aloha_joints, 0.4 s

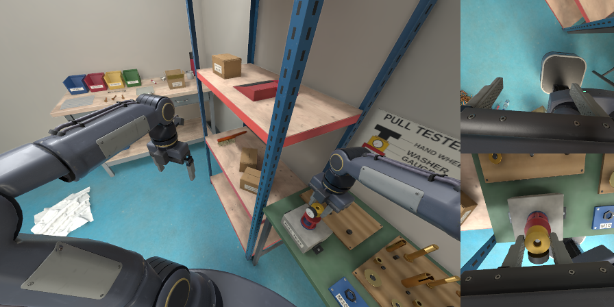R joints -17 17 -1 103 -21 67 71, 417 -164 167, 0 -1 -100, -72 -70 0, 40. L joints 0 -7 -1 101 -20 86 0, 331 315 267, 0 0 -100, 0 -100 0, 110. Torso joints 505. Base. Camera 51 28 667, 71 24 -66, 33 -95 0
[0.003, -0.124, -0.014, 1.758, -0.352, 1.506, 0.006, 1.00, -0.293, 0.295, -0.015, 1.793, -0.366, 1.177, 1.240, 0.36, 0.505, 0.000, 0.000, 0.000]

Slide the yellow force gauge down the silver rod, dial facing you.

[0.003, -0.124, -0.014, 1.759, -0.352, 1.506, 0.006, 1.00, -0.280, 0.321, -0.023, 1.833, -0.377, 1.110, 1.239, 0.28, 0.505, 0.000, 0.000, 0.000]
